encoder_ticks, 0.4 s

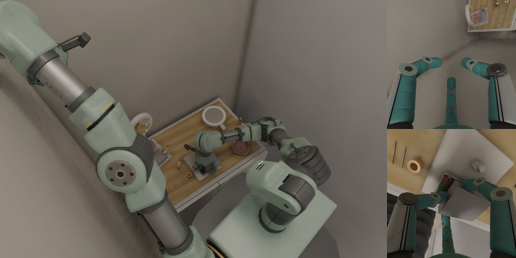R joints 38 33 -62 111 92 -124 -153, 392 -156 59, -1 -1 -100, -17 -99 1, 44, tips 0 -16 139, 37 8 144, -36 7 144. L joints 142 -9 125 23 -65 -135 62, 584 153 772, 41 -20 -89, -89 -30 -34, 40, tips 0 28 147, 24 -14 146, -24 -14 147. Torso joints 493. Base. Camera 36 236 1265, 38 -35 -86, -69 -72 -2
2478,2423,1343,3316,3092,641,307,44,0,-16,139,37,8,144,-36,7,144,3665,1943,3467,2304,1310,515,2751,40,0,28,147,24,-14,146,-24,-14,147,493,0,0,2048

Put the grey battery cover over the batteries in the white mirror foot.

2538,2361,1261,3258,3146,559,409,29,0,-6,134,-14,-4,115,14,-4,115,3666,1943,3467,2305,1310,515,2751,40,0,28,147,24,-14,146,-24,-14,146,493,0,0,2048
